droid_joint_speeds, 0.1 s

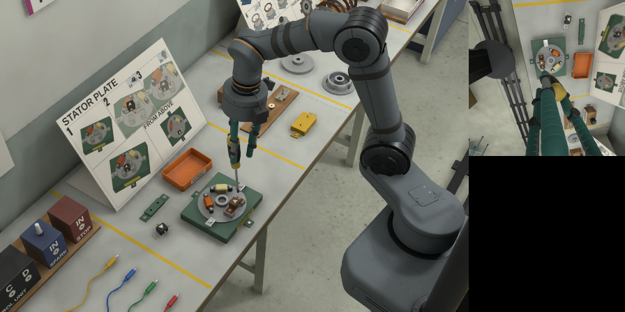R joints 20 -43 14 106 -14 67 -133, 512 90 234, 2 8 -100, 71 70 7, 37. Torso joints 770. Base. Camera -126 826 1274, 45 -51 -73, -74 -67 1

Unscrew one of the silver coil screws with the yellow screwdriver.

[-0.21, 0.34, 0.06, -0.08, -0.02, 0.10, 1.73, 0.83, 0.000, 0.000, 0.000, 0.00]
